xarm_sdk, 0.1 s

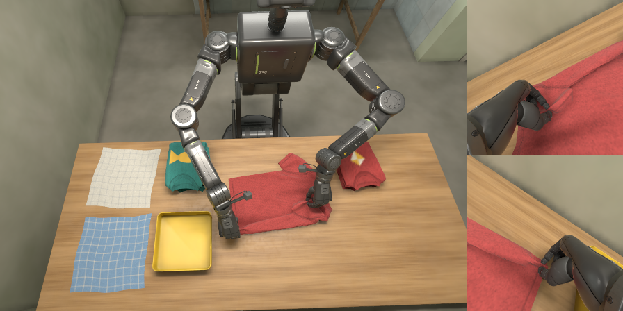R 694 -171 25, -3 20 -98, 99 12 0, 0, tips 15 37 123, 16 56 124, 7 44 68, -10 41 60, -21 40 55. L 588 134 25, 2 -21 -98, -99 -12 0, 0, tips 15 -37 123, 17 -56 124, 7 -43 69, -10 -41 60, -21 -39 55. Base. Camera 848 -184 1074, -42 1 -91, 4 100 -1
right.set_servo_cartesian([693.9, -171.4, 25.4, -179.8, -11.7, 96.6])
right.set_gripper_position(0)
right.move_thumb(15.2, 37.2, 123.2)
right.move_index(16.3, 55.8, 124.3)
right.move_middle(6.8, 43.7, 68.4)
right.move_ring(-10.1, 41.4, 60.2)
right.move_little(-21.4, 39.5, 54.8)
left.set_servo_cartesian([588.1, 134.2, 25.2, 180.0, -12.0, -83.1])
left.set_gripper_position(0)
left.move_thumb(15.3, -37.1, 123.4)
left.move_index(16.6, -55.7, 124.4)
left.move_middle(6.5, -43.2, 68.6)
left.move_ring(-9.9, -41.3, 60.1)
left.move_little(-21.3, -39.1, 54.6)
base.move(0.0, 0.0, 0.0)

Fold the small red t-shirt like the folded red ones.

right.set_servo_cartesian([693.5, -171.1, 24.8, -179.8, -11.6, 96.6])
right.set_gripper_position(71)
right.move_thumb(15.2, 29.2, 124.2)
right.move_index(15.3, 64.9, 125.3)
right.move_middle(5.8, 43.2, 73.3)
right.move_ring(-10.1, 40.2, 64.9)
right.move_little(-21.4, 39.5, 56.8)
left.set_servo_cartesian([586.8, 133.8, 24.2, 179.9, -12.0, -83.1])
left.set_gripper_position(74)
left.move_thumb(14.3, -29.1, 124.4)
left.move_index(14.6, -64.6, 125.4)
left.move_middle(6.5, -43.6, 73.1)
left.move_ring(-9.9, -40.2, 64.8)
left.move_little(-21.0, -39.5, 58.3)
